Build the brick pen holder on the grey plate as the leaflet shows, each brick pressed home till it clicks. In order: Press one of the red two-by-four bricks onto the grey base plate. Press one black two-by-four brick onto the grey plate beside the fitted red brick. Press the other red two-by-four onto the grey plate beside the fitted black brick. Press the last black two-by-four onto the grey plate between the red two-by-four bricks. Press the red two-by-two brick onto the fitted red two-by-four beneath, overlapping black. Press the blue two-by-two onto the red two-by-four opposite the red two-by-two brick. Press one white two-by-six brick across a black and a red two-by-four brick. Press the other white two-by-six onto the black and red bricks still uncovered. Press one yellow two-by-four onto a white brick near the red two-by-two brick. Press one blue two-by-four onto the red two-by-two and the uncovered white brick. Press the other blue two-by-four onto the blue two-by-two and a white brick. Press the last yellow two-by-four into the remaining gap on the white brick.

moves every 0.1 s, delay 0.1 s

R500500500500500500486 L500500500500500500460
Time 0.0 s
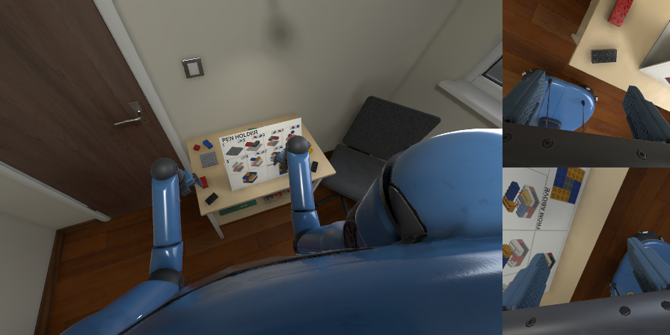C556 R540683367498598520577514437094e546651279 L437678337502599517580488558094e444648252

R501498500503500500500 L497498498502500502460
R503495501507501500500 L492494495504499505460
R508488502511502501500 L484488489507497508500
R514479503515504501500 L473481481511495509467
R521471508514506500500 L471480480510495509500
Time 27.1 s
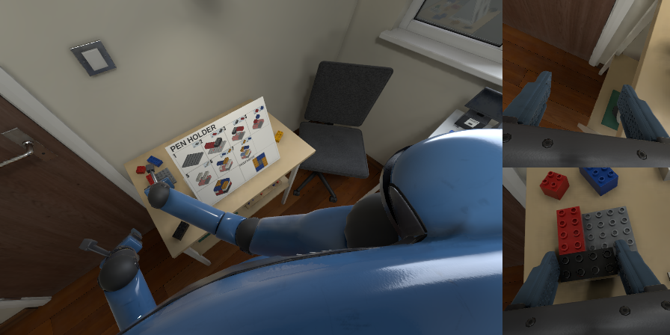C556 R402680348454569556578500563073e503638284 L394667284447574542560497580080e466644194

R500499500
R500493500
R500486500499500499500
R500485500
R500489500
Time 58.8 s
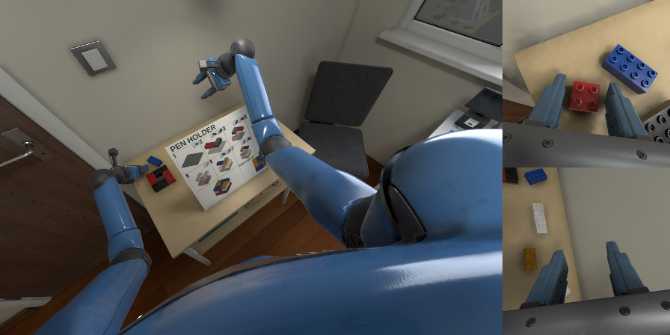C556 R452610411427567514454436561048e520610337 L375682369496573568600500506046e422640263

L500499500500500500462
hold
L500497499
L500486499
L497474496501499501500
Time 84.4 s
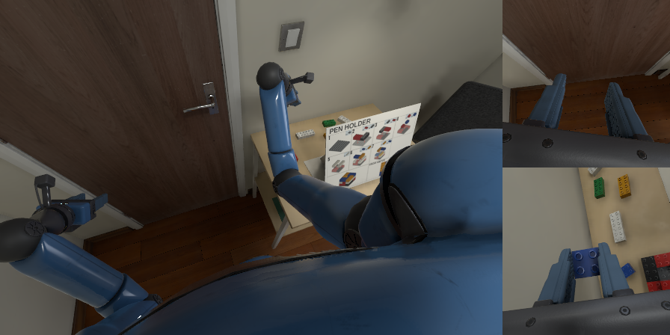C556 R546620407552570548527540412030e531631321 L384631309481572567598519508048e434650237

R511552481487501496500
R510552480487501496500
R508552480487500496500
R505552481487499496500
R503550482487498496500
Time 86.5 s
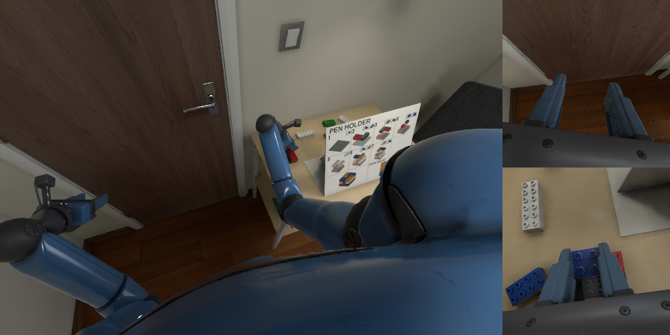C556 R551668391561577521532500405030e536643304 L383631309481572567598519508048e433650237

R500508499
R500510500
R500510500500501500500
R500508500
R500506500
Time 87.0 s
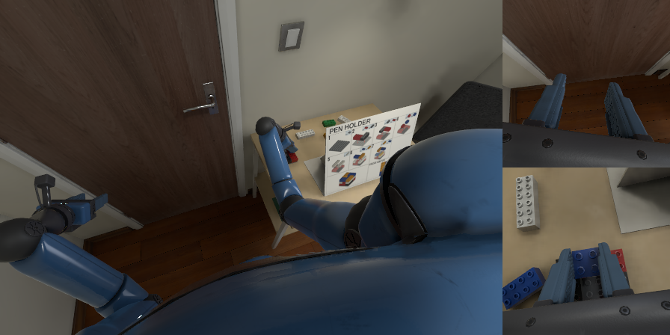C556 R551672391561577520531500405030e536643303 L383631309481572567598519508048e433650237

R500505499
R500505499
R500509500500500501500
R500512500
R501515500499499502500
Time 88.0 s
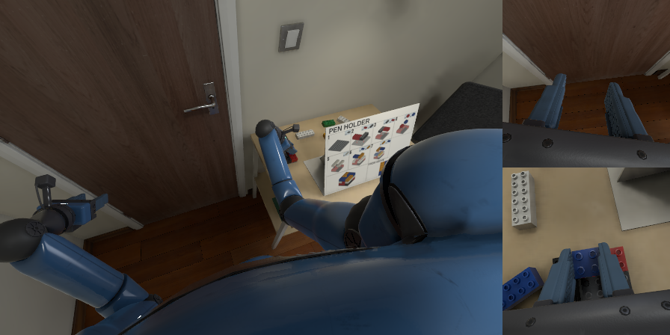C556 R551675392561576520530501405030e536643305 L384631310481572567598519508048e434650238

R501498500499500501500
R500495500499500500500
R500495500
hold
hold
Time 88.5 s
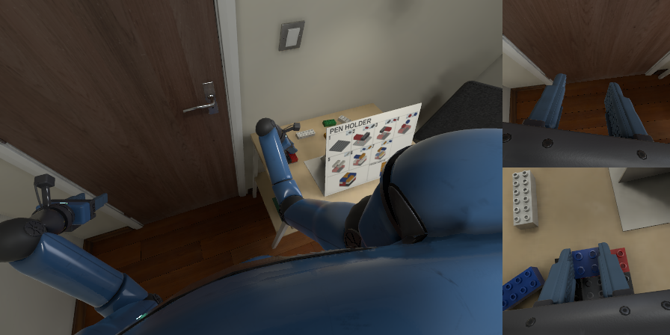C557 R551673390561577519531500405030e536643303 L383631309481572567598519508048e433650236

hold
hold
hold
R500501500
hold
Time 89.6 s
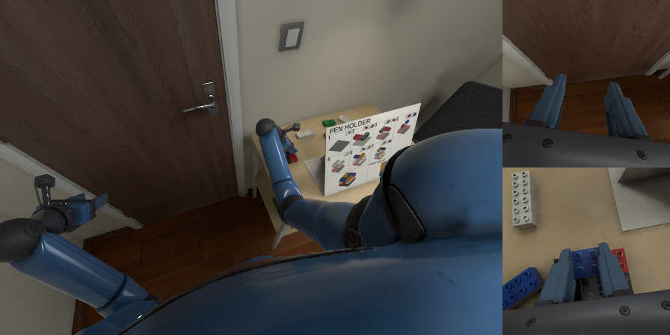C556 R551674391561577519531500405030e536643303 L383631309481572567598519508048e433650237

R500509500
R500512500500500501500
R500513500499500502500
R500514500
R501515500
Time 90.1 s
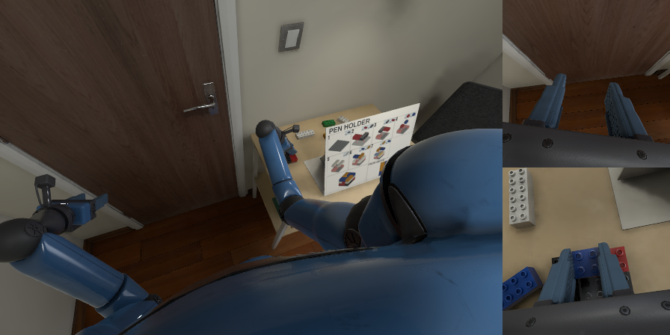C556 R551676392561577520531500405030e536643305 L384631310481572567598519508048e434650238

hold
hold
R501508500500500501500
R500502500500500500511
R500500500
hold
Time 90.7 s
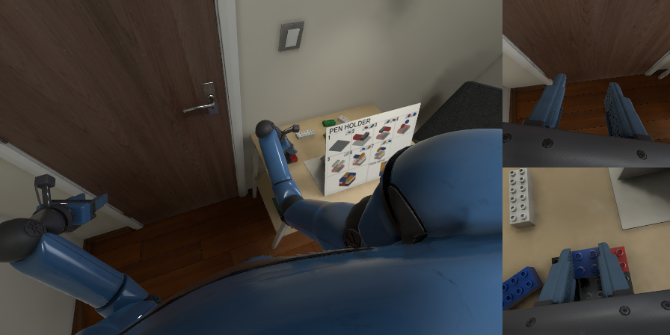C557 R551675391561577520531500405031e536643303 L383631309481572567598519508048e433650236

hold
R500497499
R501489500
R502480503
R509475513500502500500
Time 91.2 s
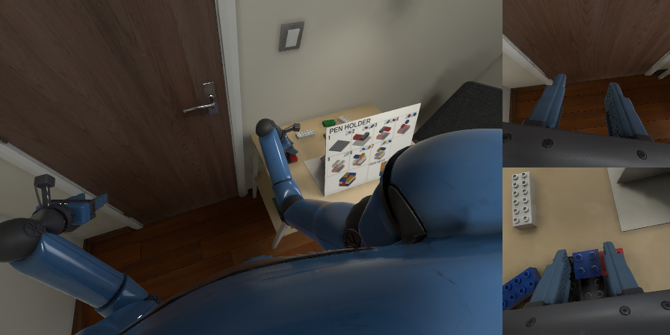C556 R551672391561577520531500405041e536643303 L383631309481572567598519508048e433650237

R517476523500504499507
R523484532500505498500
R527493536500504498500
R527500538499502498500
R526505538499501498500
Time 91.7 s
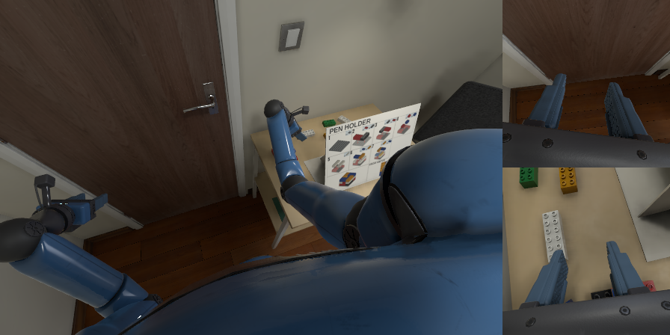C557 R562664406564575515524499403048e537635317 L383631309481572567598519508048e433650237

R525512536499499498500
R523518532500497498500
R515520523502495499500
R507519513504496500500
R502512505
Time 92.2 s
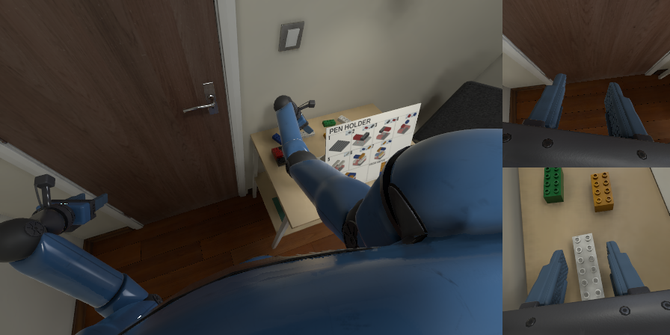C557 R574672422566573517527498404048e541622332 L383631309481572567598519508048e433650236

hold
hold
R500501499500499500500
hold
R500500500
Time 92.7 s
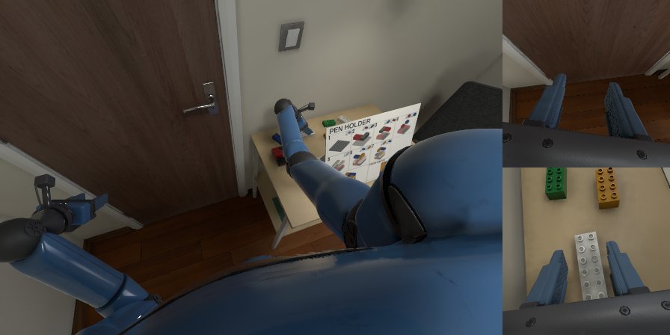C556 R574674423566573520529500404048e542622332 L383631309481572567598519508048e434650237

R500500500
R501507500500499500500
R502514500
R502517500
R501515500
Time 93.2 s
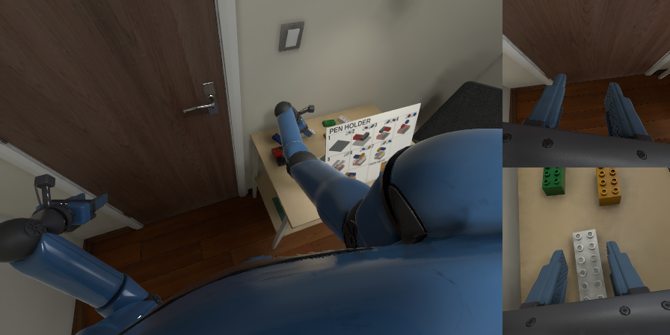C556 R574678423565573520530500405048e542622332 L383631309481572567598519508048e434650237

R500509500
hold
hold
R500500499500499501460
R500500499500499501460
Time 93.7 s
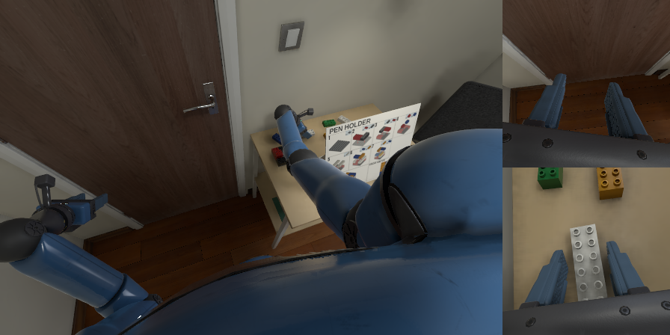C556 R574682423565573520530500405048e542621333 L383631309481572567598519508048e434650237

R500500500500500500460
hold
R500499500500500500463
hold
R500498500
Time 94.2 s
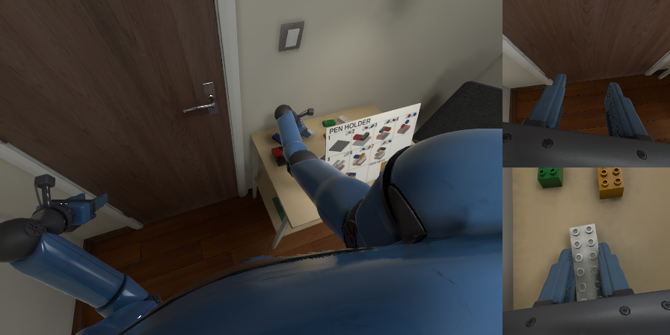C557 R574682423565573521530500405030e542622333 L383631309481572567598519508048e434650237

R500489500
R499477498501501500500
R493468488500503499500
R486466477499505499500
R480474468501505499500
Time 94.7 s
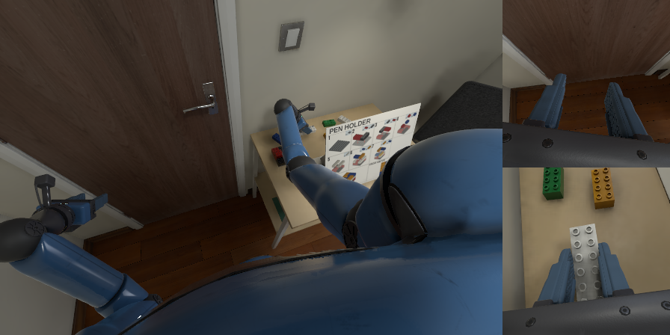C557 R572671419565573519528500404030e541625329 L383631309481572567598519508048e433650236

R475484462504503500500
R473492459505500501500
R472495459504498501500
R472498459503497501500
R472499458502497501500
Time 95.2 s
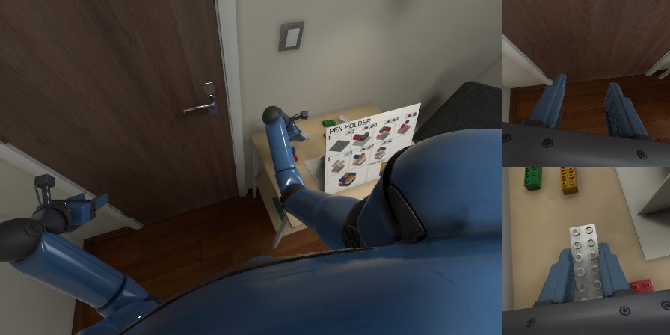C556 R558664399564573524527508404030e537639311 L383631309481572567598519508048e433650237

R473501458499497500500
R475503462497497499500
R484507475495499498500
R493510489493501498500
R498509498
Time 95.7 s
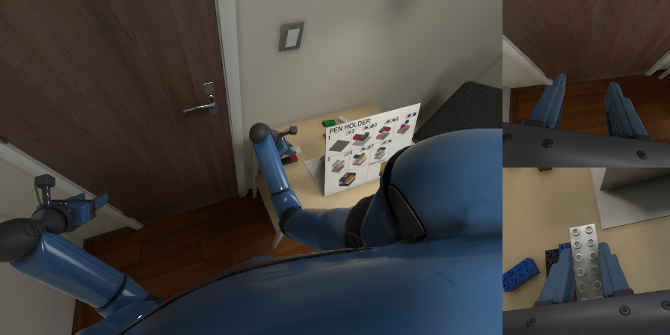C556 R547666381564573524531503405030e536646295 L383631309481572567598519508048e434650237

R500507500
R500504500
hold
hold
hold
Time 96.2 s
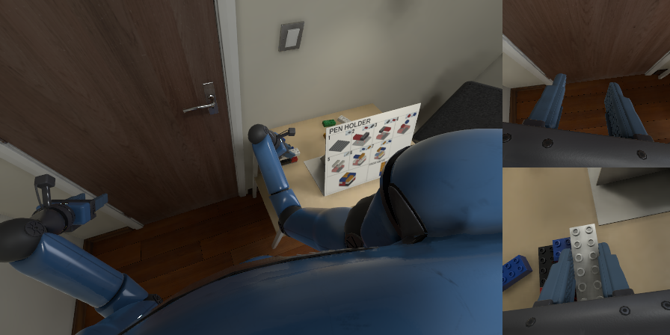C556 R546668381565573521531501405030e535646296 L383631309481572567598519508048e433650237

hold
hold
hold
R500499499
hold
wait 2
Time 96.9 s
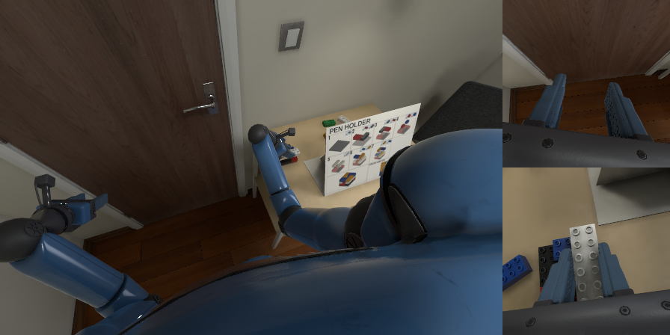C556 R546668381565573521531501405030e535646296 L383631309481572567598519508048e433650237

R500502500
R500504500
R500508500
R500511500
R500510500
R500508500
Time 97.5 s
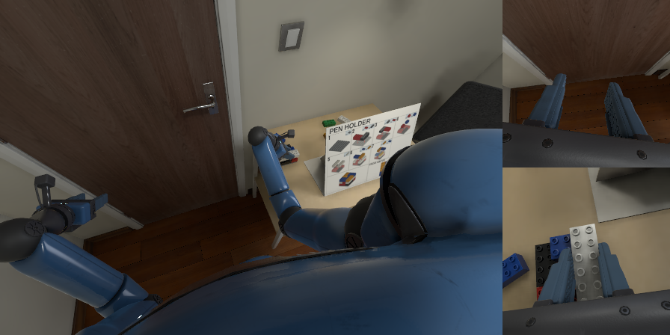C556 R546671381565573521531501405030e536646295 L383631309481572567598519508048e433650237

R500506500
R500506500
R500510500500500501500
R501514500
R501517500499500502500
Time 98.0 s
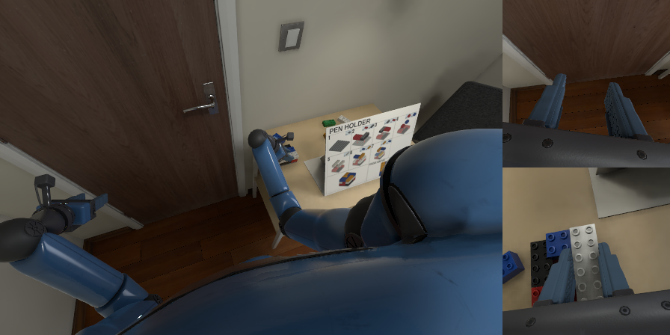C556 R546675381565573522531501405030e536646295 L383631309481572567598519508048e434650237

R501519500
R501518500
hold
hold
R501508500499500501500
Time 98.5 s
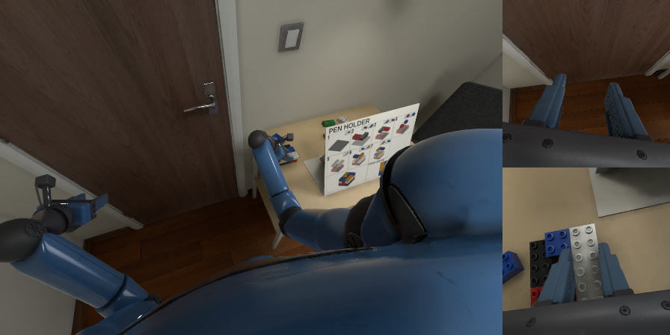C556 R546676382565573522530502405030e536646296 L384631310481572567598519508048e434650238

R500501500500500500511
R500499500
hold
hold
hold
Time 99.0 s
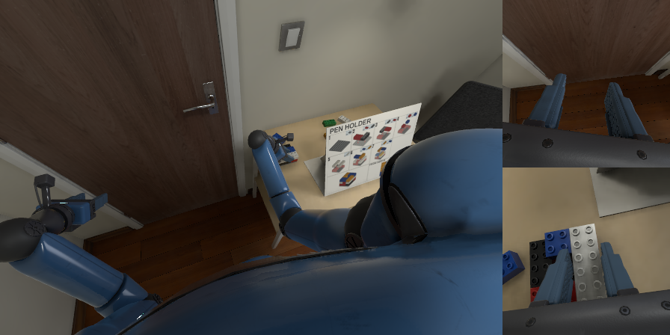C557 R546675381565573522530502405041e536646294 L383631309481572567598519508048e433650236

hold
R500498500
R500490500
R500480500501500500500
R499473499505499501500
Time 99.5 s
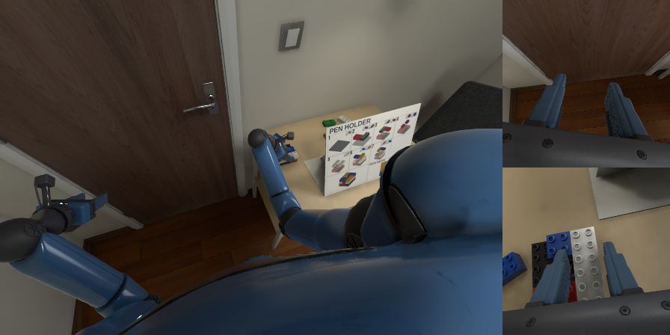C557 R546672381565573522530502405041e536646294 L383631309481572567598519508048e433650236

R497472496508498503539
R494478488511497504500
R491485481513496505500
R492490478511496505500
R494493481507497504500
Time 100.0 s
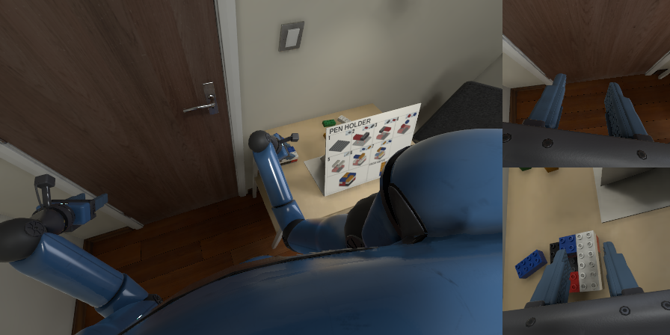C557 R543660375558572539535522409044e538649286 L383631309481572567598519508048e433650237

R496497489
R499500497501500500500
R500500500
hold
hold
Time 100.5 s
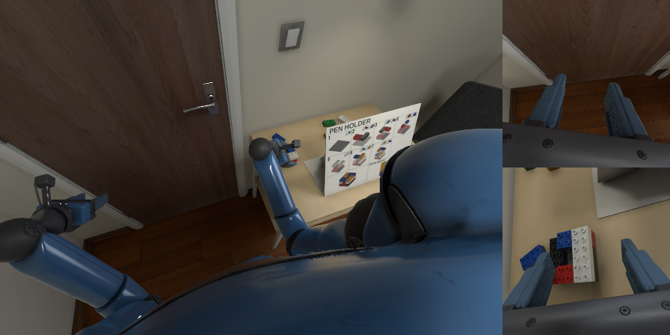C557 R542659371555571543536527410080e540650279 L383631309481572567598519508048e433650236

hold
R500499500 L500499500
R500496500e500496500 L500495500e500496500
R500491500e500490500 L500490500e500490500
R500486500e500485499 L500486500e501485499
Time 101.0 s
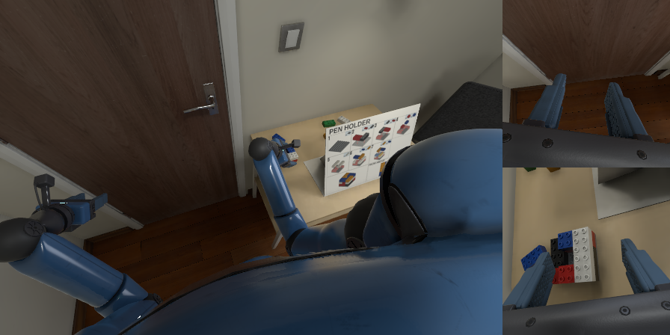C557 R542659371556571543536527410080e540651279 L383631309481572567598519508048e433651237

R500482500e500481500 L500482499e501482499
R500478500e500479500 L500478499e499479501
R500474500e499479502 L500474500e497478503
R500475500e499479501 L500475500e497479503
R500478500e500480500 L500478500e499479501
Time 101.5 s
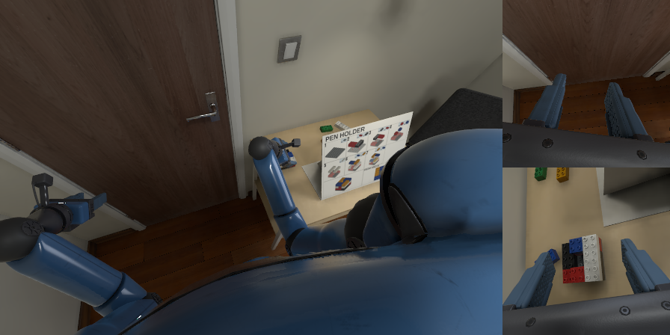C556 R541658371555571543536527410080e540652280 L383629309481572567598519508048e433651237

R500480500e500480499 L500480500e501480500
R500480500e500480499 L501480500e501480500
R500479500e500480500 L501479500e500480500
R500480500e500480499 L500480500e500480500
R500479500e500480499 L499480500e500480500
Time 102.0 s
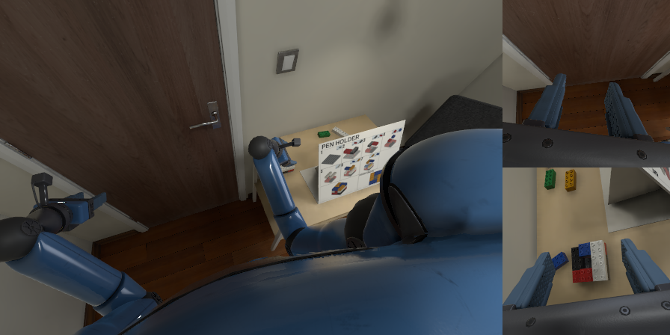C556 R541657371556571543536527410080e540651280 L384629309481572567598519508048e432651238

R501480499e501480499 L500481500e501480499
R501480500e500480499 L500479500e500480500
R500481500e500480499 L500480500e500480500
R500480500e500480500 L500479500e500480500
R500479500e500480500 L500479500e500480500
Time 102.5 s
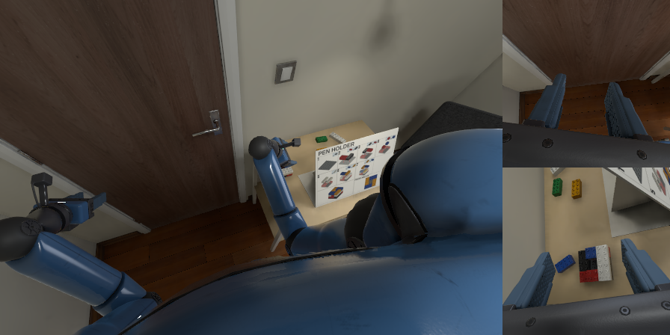C556 R542658371556571543536527410080e540651280 L383629309481572567598519508048e432651238

R500478500e500480500 L500479500e500480500
R500479500e500480500 L500480500e500480500
R500481500e500480499 L500480500e501480499
R500480500e500479499 L500480500e501480499
R500479499e500479500 L500479499e500479500
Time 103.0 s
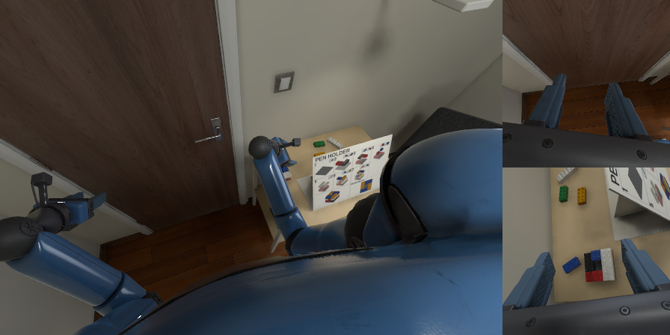C556 R542658371556571543536527410080e540651280 L383629309481572567598519508048e432651238

R500479499e500480500 L500479499e500480500
R500480500e500480499 L500480500e501480500
R500482500e501480499 L501482500e502480498
R500485500e501480498 L501485500e505481496
R500489500e501485498 L500489500e504485497
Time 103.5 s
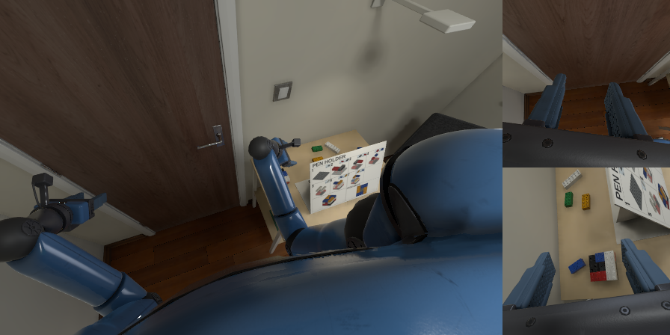C556 R542658371556571543536527410080e540651280 L384630309481572567598519508048e433651237

R500494500e501492499 L500494500e502492498
Le500499500
hold
hold
hold
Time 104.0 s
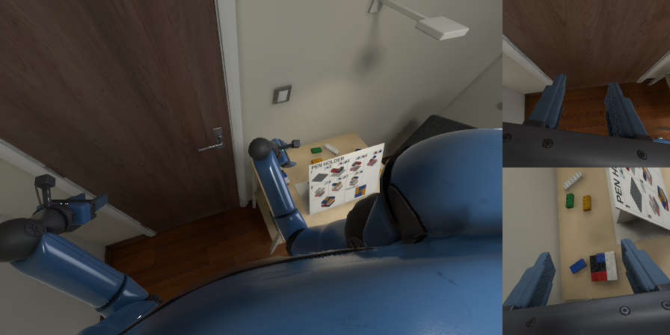C556 R542659371556571543536527410080e540650280 L383631309481572567598519508048e434650237

hold
B499499500
B498495498
B495490495
L502499500 B492485493
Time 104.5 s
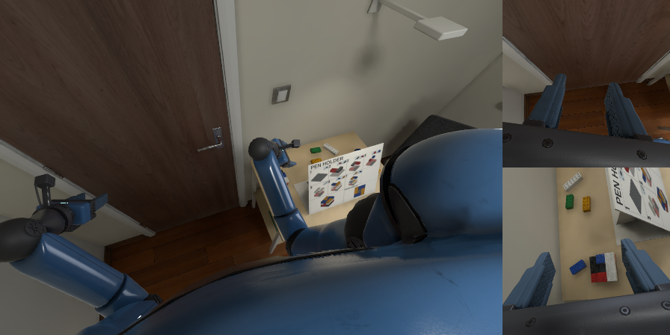C556 R542659371556571543536527410080e540650280 L384631309481572567598518508048e434650237

B489480491
B488474489
B485470487
B483467485
B481464483
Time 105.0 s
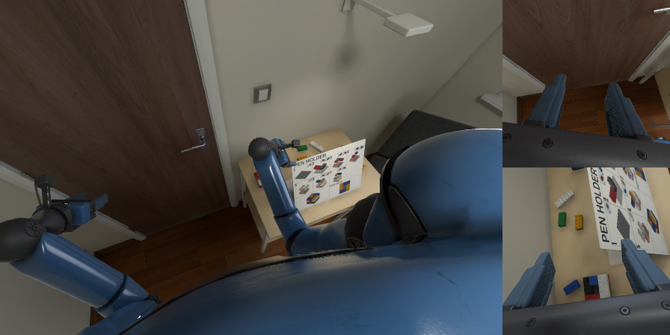C557 R542659371556571543536527410080e538650280 L384631309481572567598519508048e432650236

B480460482
B478458481
B477456480
B476454479
B476453478
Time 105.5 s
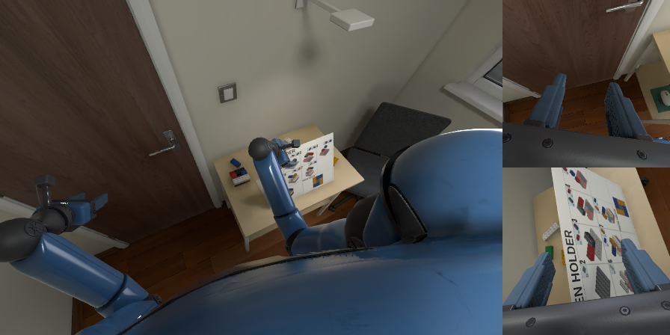C557 R542659371556571543536527410080e537650280 L384631309481572567598519508048e431650236

B475453478
B476453478
B476454479
B477455480
B478457481
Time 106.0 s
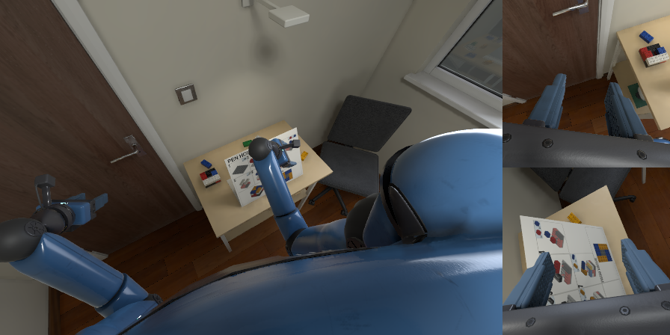C557 R541659371555571543536527410080e537650280 L383631309481572567598519508048e430650236

B479460481
B481463482
B483466484
B485469487
B486474489
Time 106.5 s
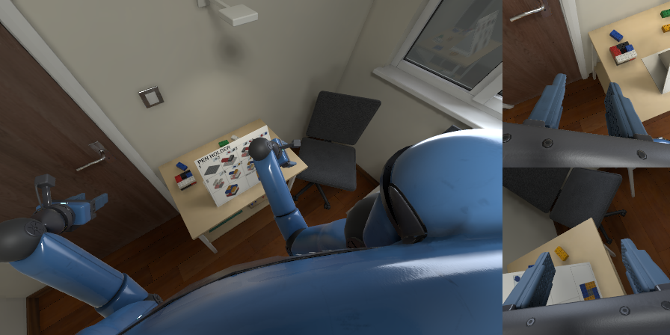C556 R541659371555571543536527410080e537650280 L383631309481572567598519508048e431650236

B489479490
B492484492
B495488495
B497494497
hold
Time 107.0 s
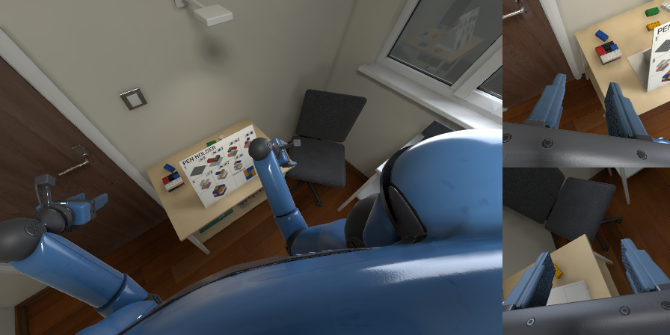C556 R541659371555571543536527410080e539650280 L383631309481572567598519508048e432650237

B503499497
B506498494
B510497490
B513496487
B516494483
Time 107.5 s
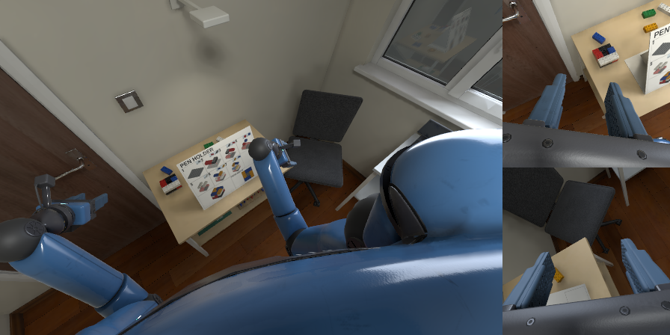C556 R542659371556571543536527411080e540650280 L384631310481572567598519508048e434650236

B519493480
B522493477
R500500500 B525493475
B527492472
B529490469
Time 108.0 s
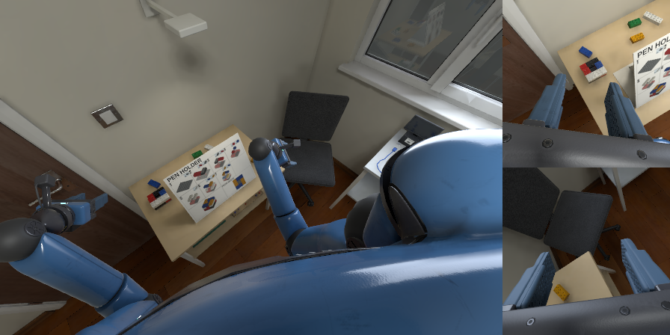C556 R542659371556571543536527410080e540650279 L383631309481572567598519508048e434650235

B532489466
B534489465
B535488463
B536487462
B538487460
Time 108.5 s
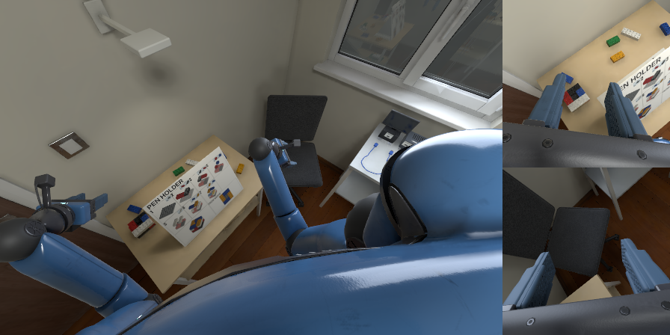C557 R542659371556571543536527410080e540650278 L383631309481572567598519508048e434650233

B539488460
B539487459
B539487459
B539487459
B539487459
